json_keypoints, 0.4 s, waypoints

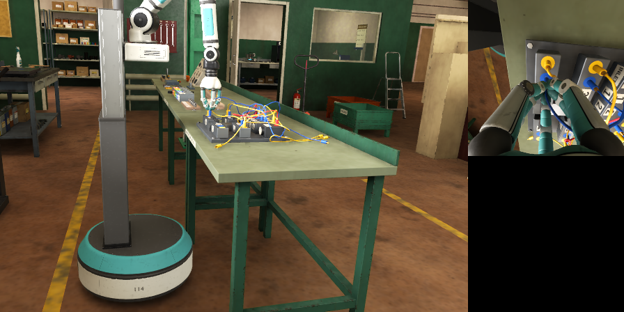R 364 -122 968, 0 0 -100, 66 -75 0, 5, tips 0 -9 147, 12 -4 148, 7 9 147, -7 9 148, -12 -3 148. Base. Camera -41 -2034 1259, 26 93 -26, 96 -26 4
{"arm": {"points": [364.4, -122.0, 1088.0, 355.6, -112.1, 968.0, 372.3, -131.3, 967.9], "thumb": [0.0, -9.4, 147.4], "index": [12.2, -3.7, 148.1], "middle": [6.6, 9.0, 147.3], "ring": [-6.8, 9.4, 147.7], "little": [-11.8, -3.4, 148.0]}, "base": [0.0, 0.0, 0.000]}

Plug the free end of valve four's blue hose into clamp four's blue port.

{"arm": {"points": [364.3, -122.7, 1082.4, 357.4, -114.8, 962.5, 370.5, -129.9, 962.4], "thumb": [0.0, -7.8, 146.7], "index": [8.5, -2.5, 146.5], "middle": [4.6, 6.7, 146.1], "ring": [-4.7, 6.5, 146.2], "little": [-8.2, -2.6, 146.5]}, "base": [0.1, 0.0, 0.000]}
